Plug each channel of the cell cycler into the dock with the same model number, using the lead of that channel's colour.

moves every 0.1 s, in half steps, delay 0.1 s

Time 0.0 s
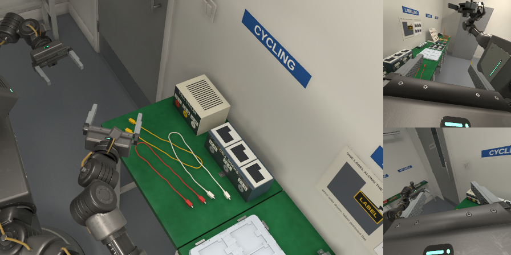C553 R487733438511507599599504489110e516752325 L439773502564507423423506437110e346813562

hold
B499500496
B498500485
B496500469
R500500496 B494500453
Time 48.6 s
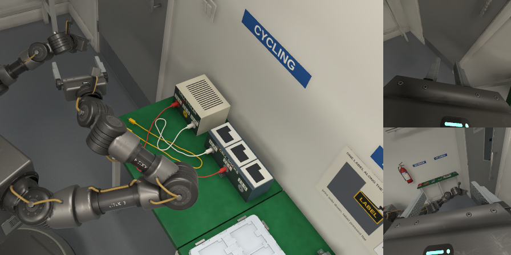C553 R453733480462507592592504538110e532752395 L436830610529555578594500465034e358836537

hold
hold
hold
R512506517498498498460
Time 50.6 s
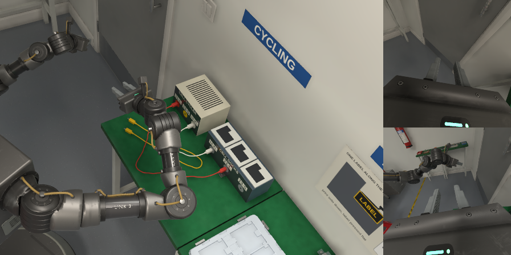C553 R482794512440534573577498564035e534792403 L437830610529555578594500465034e358835537

R534604540491486491500
R532604540491488491500
R532604538491488491500
R530604537491488491500
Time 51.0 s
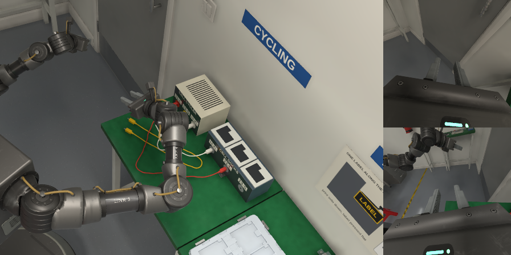C553 R489815520435541564570498572035e531795412 L437830610529555578594500465034e358835537

R528604537491488491500
R524606537491488491500
R524608537491486489500
R519612534491486489500
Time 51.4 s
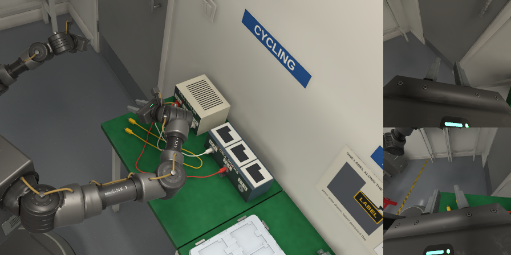C553 R494835527432548556563499578035e526796426 L437830609529555578594500465034e358835537

R513608531491488491500
R504590522493492491500
R499562514495494493500
R499532506
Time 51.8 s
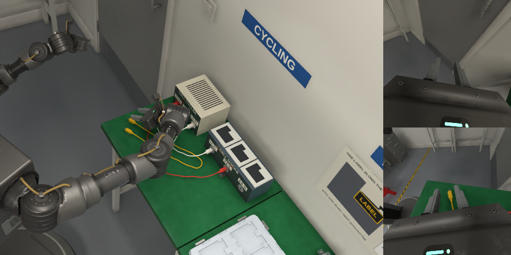C553 R497856533431555546556500583035e515797444 L437830610529555578594500465034e358835537

R500512502
hold
hold
hold
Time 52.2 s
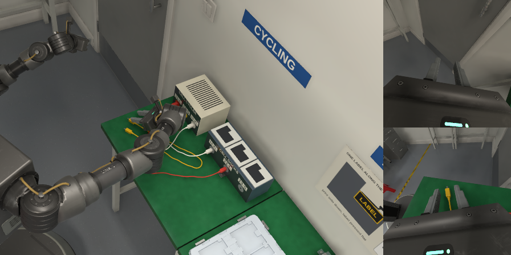C553 R497860534431557545555500584035e511798448 L437830609529555578594500465034e358835537

R492512503
R485524507
R481534508
R485536507
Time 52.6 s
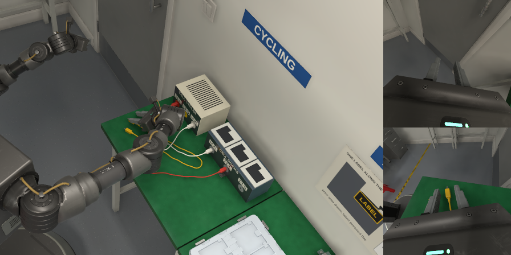C553 R495863535431557545555500584035e510799448 L437830609529555578594500465034e358835537

R490532503
R496524502
hold
R500504500
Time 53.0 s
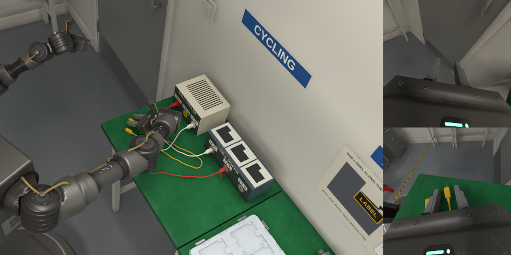C553 R493869535431557545555500584035e507803450 L437830610529555578594500465034e358835537

R500500500500498500500
hold
R500498500
hold
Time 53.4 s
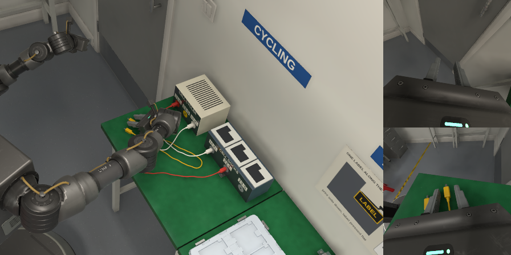C553 R493869536431557544554500584035e506803451 L437830610529555578594500465034e358835537

hold
R500500500500500500466
hold
hold
hold
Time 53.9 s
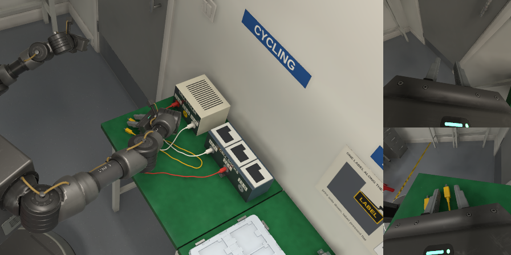C553 R493869536431557544554500584032e506803451 L437830610529555578594500465034e358835537

hold
hold
hold
hold
R500478498500506500500
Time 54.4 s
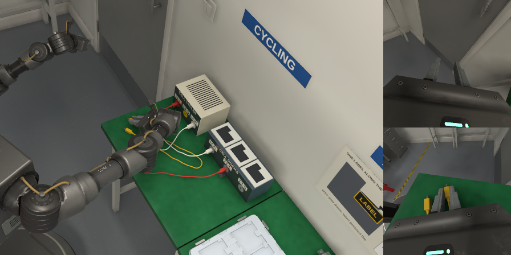C553 R493869536431557544554500584013e506803451 L437830610529555578594500465034e358835537

R505456494500512500500
R522436480500524500500
R540434462500532500500
R558442448502538500500
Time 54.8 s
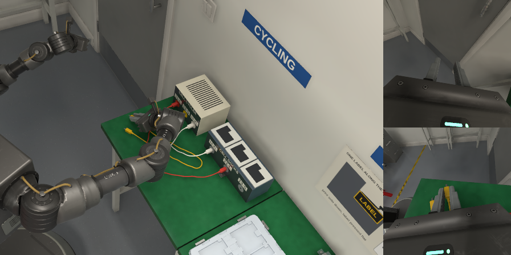C553 R495861534436557551563500578013e515802442 L437830610529555578594500465034e358835537

R566456441502540500500
R571468437500540500500
R571476437500540502500
R571482437500540502500
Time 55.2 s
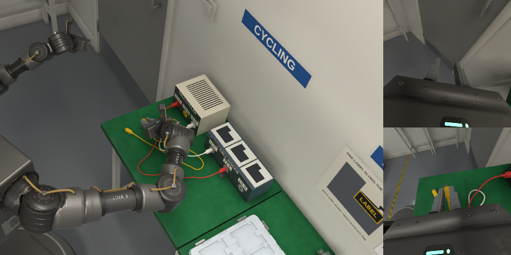C553 R508852522452557567581500558013e528805417 L437830610529555578594500465034e358835537

R571486435502540500500
R573490435502538500500
R573492435500538500500
R573494437500540500500
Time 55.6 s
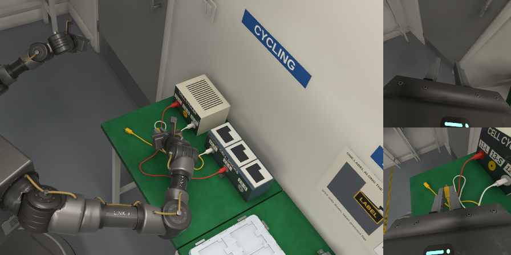C553 R523850509472557577594500534013e532807396 L437830609529555578594500465034e358835537

R573494437500540500500
R573496435500540500500
R575496435500540500500
R573500437500540500500
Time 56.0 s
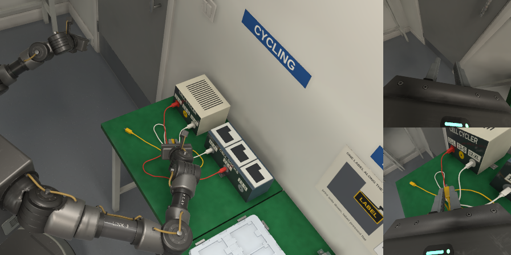C553 R537849497493557582600500508013e533806379 L437830610529555578594500465034e358835537

R575500437500540500500
R575500437500540500500
R575502435500540500500
R575504435500540500500
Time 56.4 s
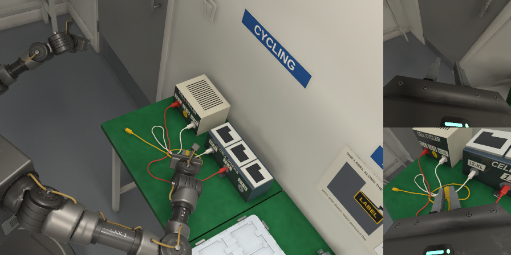C553 R551849484516557581598501481013e532804367 L437830610529555578594500465034e358835537

R577504438500540498500
R577504440500540498500
R575506439500540500500
R575510439500540500500
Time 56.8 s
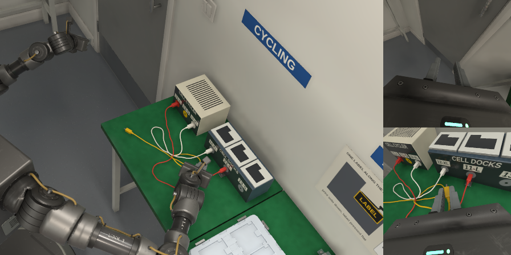C553 R566849472537556574589500455013e530801359 L437830610529555578594500465034e358835537

R577512440500540500500
R578514442500540500500
R578516444500540500500
R578526450498540498500
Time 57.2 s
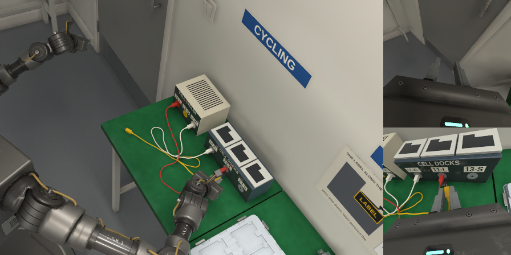C553 R581852460555556561574501433013e529801356 L437830609529555578594500465034e358835537

R573534457498538498500
R559538476500532500500
R539534492500522500500
R516522502500512500500
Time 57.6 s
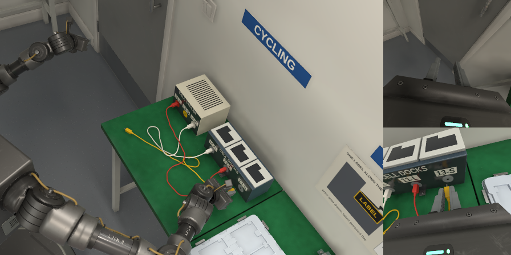C553 R594859453568557547557501418013e529804359 L437830609529555578594500465034e358835537

hold
hold
hold
R500500500
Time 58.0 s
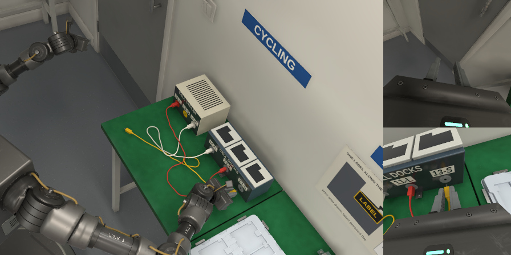C553 R596860453570556544554500416013e529806361 L437830609529555578594500465034e358835537

R504500502
R509500507
R515500512
R515500512
R515500510
